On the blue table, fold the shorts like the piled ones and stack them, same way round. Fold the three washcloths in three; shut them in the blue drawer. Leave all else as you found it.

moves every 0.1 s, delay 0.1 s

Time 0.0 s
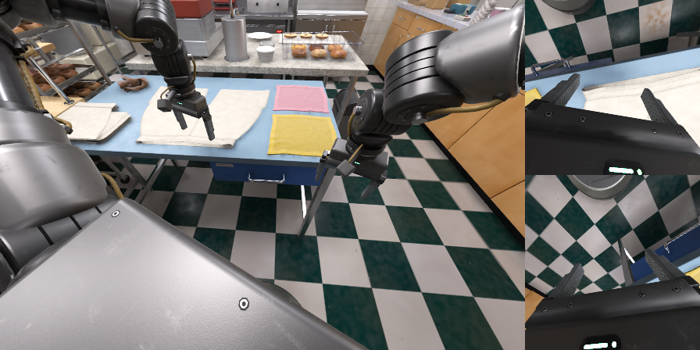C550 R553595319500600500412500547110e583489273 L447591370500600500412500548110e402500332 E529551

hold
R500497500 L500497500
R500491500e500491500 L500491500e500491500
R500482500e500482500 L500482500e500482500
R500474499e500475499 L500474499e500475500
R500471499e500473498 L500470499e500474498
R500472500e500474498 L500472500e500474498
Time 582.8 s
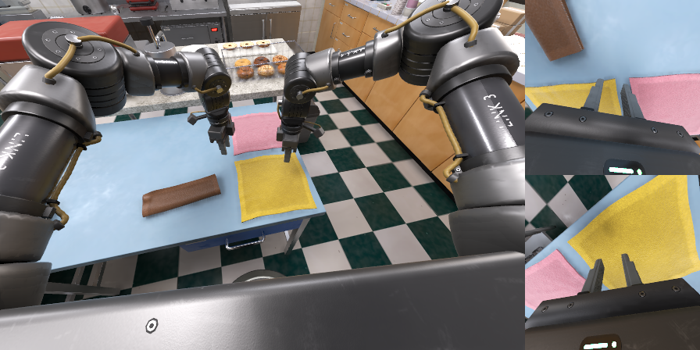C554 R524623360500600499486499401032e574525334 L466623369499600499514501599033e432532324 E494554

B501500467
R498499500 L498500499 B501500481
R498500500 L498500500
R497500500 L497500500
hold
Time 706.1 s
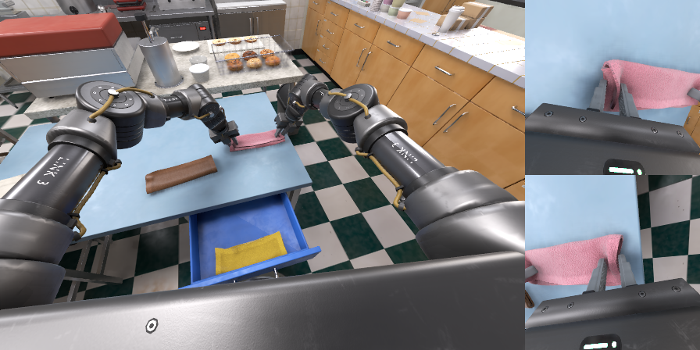C554 R521643412467593517591527531022e555561337 L468643397521593531595473517022e427553325 E494554

R497502499 L502502500
R498502500499499501496 L502502501500501499495
R497502499 L503501501
R497502499500500500495 L502501501500500500495
R497501499500500500500 L502501501
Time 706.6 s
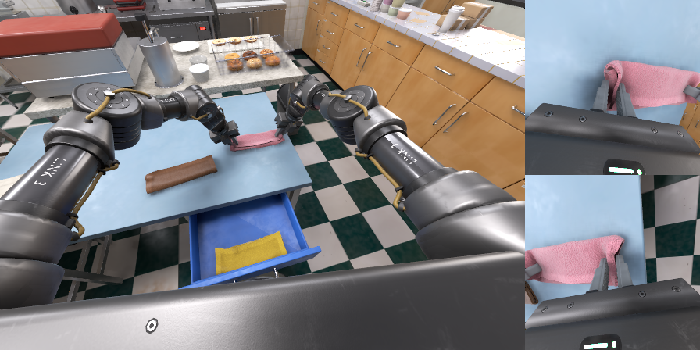C554 R520643411464592516590529532013e555561337 L469643397524592532594470516014e426554324 E494554

hold
R498501499
hold
hold
R499502500500500500495 L500501500500500500492
hold
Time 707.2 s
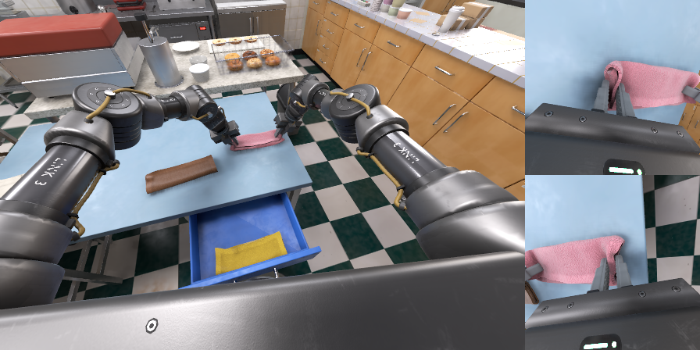C554 R519643411464592516590529532013e556561337 L469643397524592532594470516014e426554324 E494554

hold
L500503500499500500497
hold
R499502500499500500490
hold
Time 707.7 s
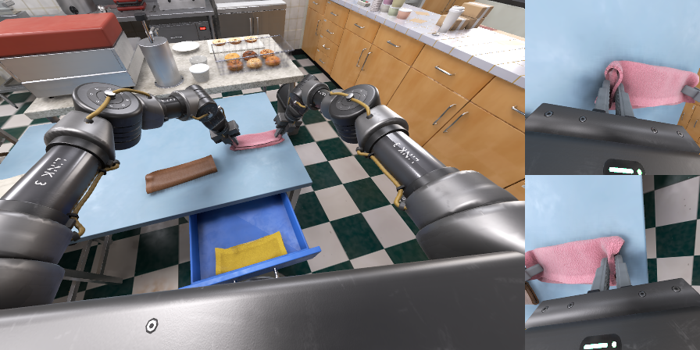C554 R519643411464592516590529531010e555561337 L470643397524592532594469517011e426554324 E494554

R499502499500500500495
R500502500500500500495
R500502500500500500495
hold
hold
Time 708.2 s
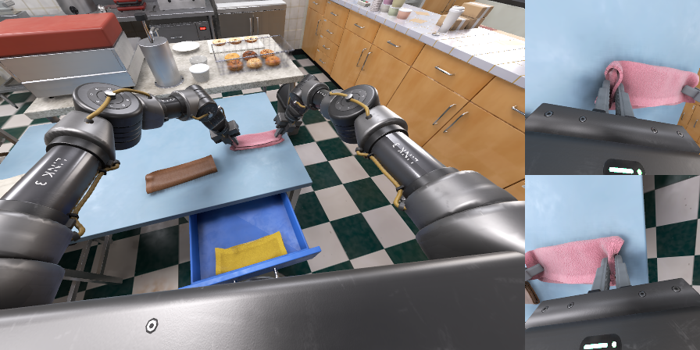C554 R519643411464592516590530531010e555561337 L470643397524592532594469517011e426554324 E494554

hold
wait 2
R500495497 L500495498500500501500
R500488495500499499500 L500488496500500502500
R501483493 L501484494500500503500
R501483491 L501484492500500502490
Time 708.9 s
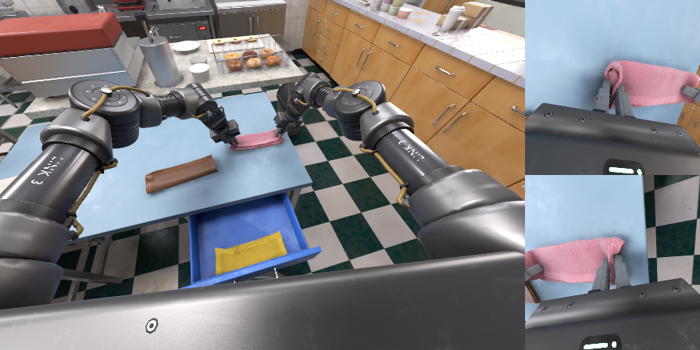C554 R519639409465592516590529532010e560557338 L470639396522592532594471517011e425550324 E494554

R501485490500500499500 L501485490500500502500
R501489487 L500489487
R500491484500500499500 L500491483499499501500e491484498
R500492480500501499500 L499492481499499501500e487486497
R500492478 L500492478e487488497
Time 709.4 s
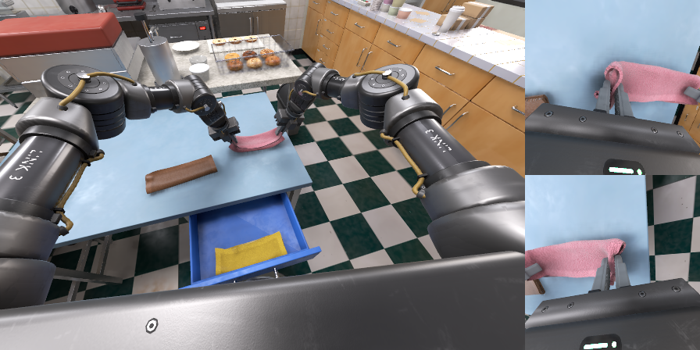C554 R519634404466593516591527532010e572550338 L470634390520593531595473517010e420544323 E494554

R500493476500500499500 L499493477500500501500
R499493477500500499500 L498493477499500502500
R499494478500500498500e517489498 L498494479
R500496486500500499500e508492498 L499496486
hold
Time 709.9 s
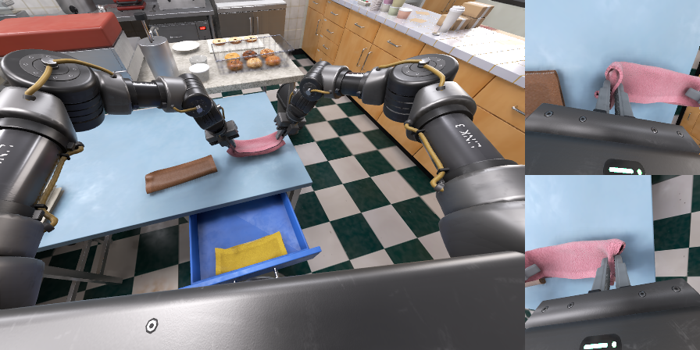C554 R519631393469593517592525531010e581545337 L470631380518593531595475518010e414539322 E494554

hold
hold
R500500500
hold
hold
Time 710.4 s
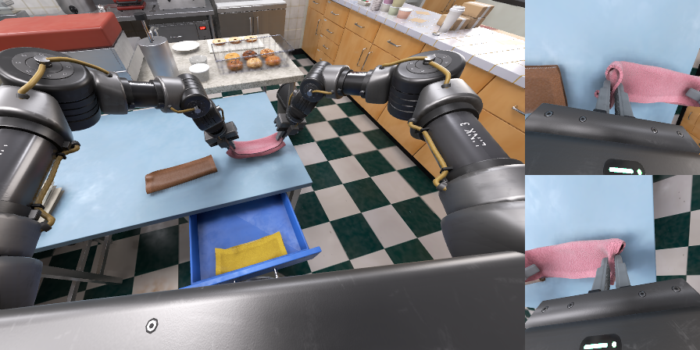C554 R519631392469593517592525531010e581545337 L470631379518593530595475518010e414539321 E494554

R499499487 L499499487
R498498475500500499500 L498498474500499501500
R497497465 L497497465499499501500
R497495464499500499500 L497496464
R497497464499501499500 L497497465498500501500
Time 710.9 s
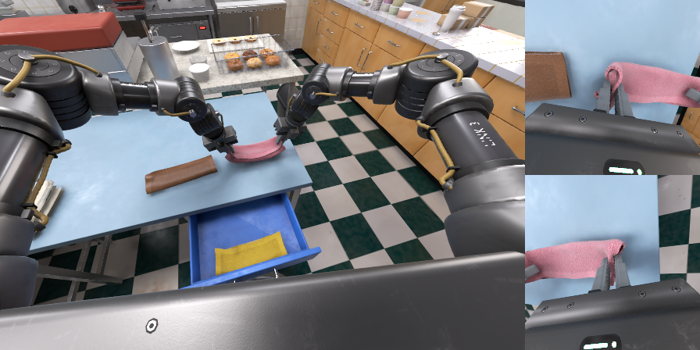C554 R518630383469594517592524531010e587543336 L469630370517594530595476519010e409537320 E494554

R497498466499501499500 L497498466498500501500
R497499466499500498500 L497499466498500501500e492492496
R498498466 L496498466
R497497465499500499500e505494498 L496498465498499501500
R497498465499501499500e501494499 L496499465
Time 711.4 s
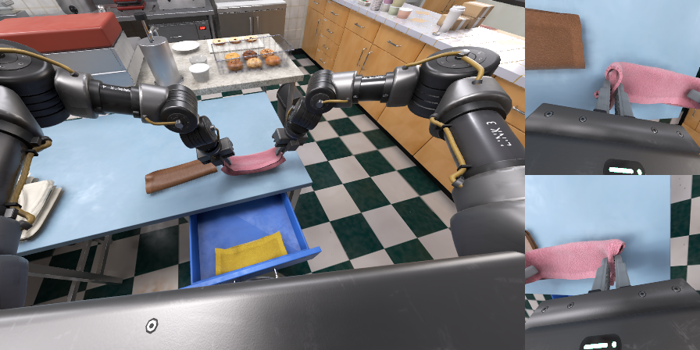C554 R517629366472594517593522530010e591542335 L467629353517594529595477519010e403534317 E494554

R496499465 L496500465498500501500
R496501465499500498500 L496500465498500501500
R496502463498500498500 L495501464498500502500
R495501462 L495501463
R495501462499500498500 L495502463498500502500e502494500
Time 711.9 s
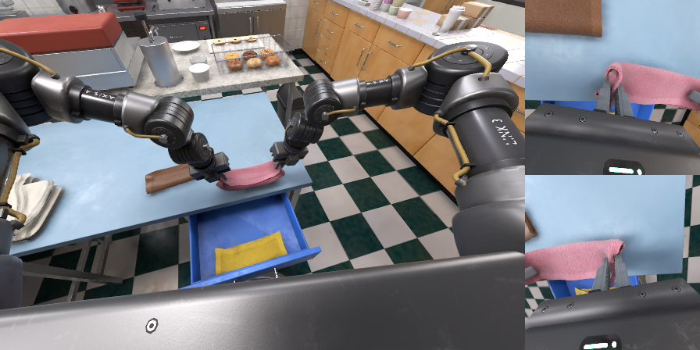C554 R516629349474595515593521529010e590540335 L465629336515595526596479520010e402533316 E494554

R495502463 L495502463
R495503464499500498500 L495503464498499502500
R495503466499500498500 L495503466
R496503469499500498500e479496503 L496503469498500502500
R497504471499500498500 L496504471498500502500
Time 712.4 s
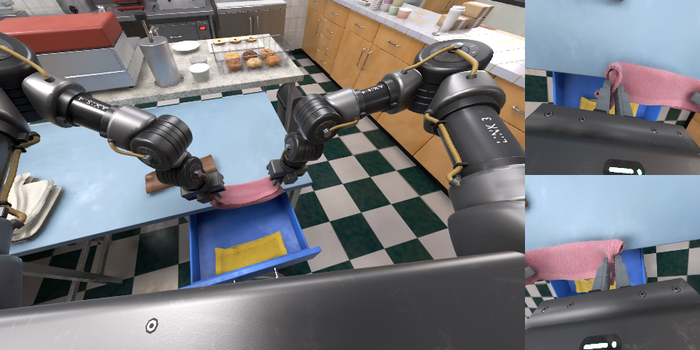C554 R513630332477596514594518529010e583540336 L463630319513596524596482522010e405531317 E494554

R497507474 L497508472
R497511475500500498500 L497511473499499502500
R497517477 L498517475499499502500
R497522479500499498500 L498521478499498502500
R498525484500499498500 L498525482499499502500
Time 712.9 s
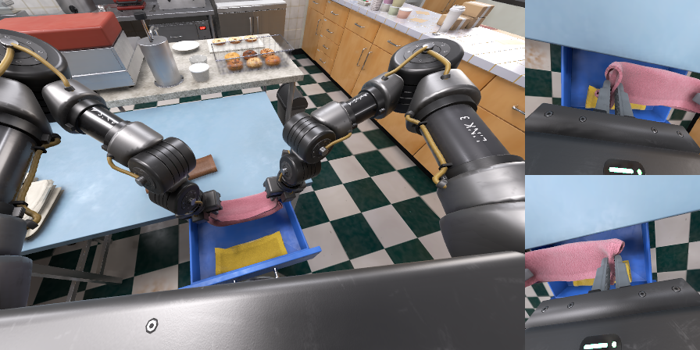C554 R512635319480597514595516529010e573543338 L462635306510597523596485523010e414536321 E494554

R498526488 L498525487499499502500
R499526493502500499500 L499527492500499502500e515526505
R499527496503500499500 L499527496502499502500
R500528498503500499500 L499528498502500503500
R499529499503501499500 L499529499502500503500
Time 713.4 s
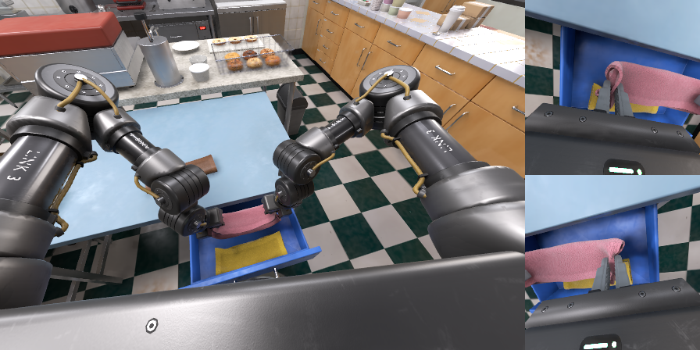C554 R511648315482597516595513530010e567556338 L461648301507597523596487524010e421550323 E494554

R499530499503501499500 L499530500502499503500
R499530500503500499500e492524496 L500530500503499502500
R500528501503500499500 L499528500502500502500
R500527502503500500500 L499527501502500502500
R500527503503501500500 L499527503502500502500e496530494
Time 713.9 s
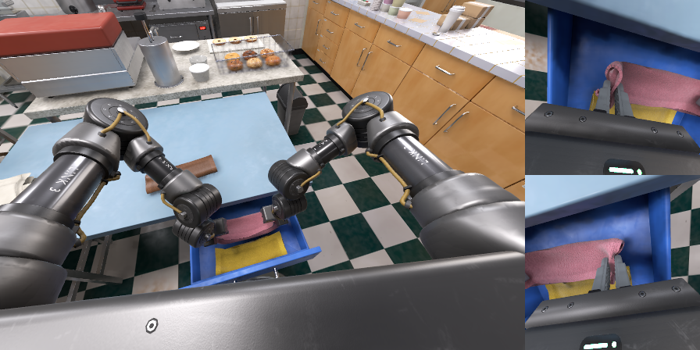C554 R511662315484596521595510530010e564568336 L461662301503596526597491524010e423565322 E494554

R500525504503500499500 L499525504502499502500e492532492
R499516503 L499516503
R499506501501500500500 L499507501501500501500
L500501500
hold
